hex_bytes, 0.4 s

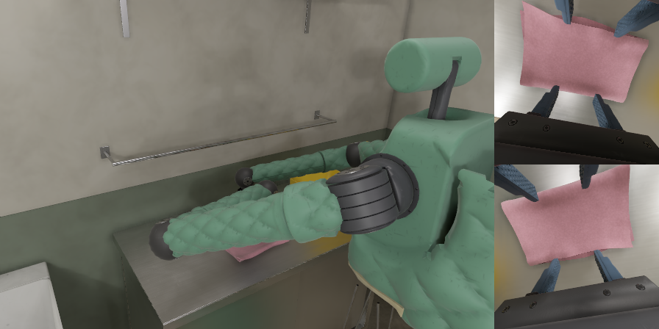R 18 874 1381, 4 100 -6, -81 0 -59, 64. L 87 873 1286, -3 100 5, 81 -1 58, 64. Base. Camera 948, 1 40 92, 100 -3 0

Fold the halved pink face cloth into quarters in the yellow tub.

7FC81799A8008008006A87C67FA9918027FE7E06B2800800800
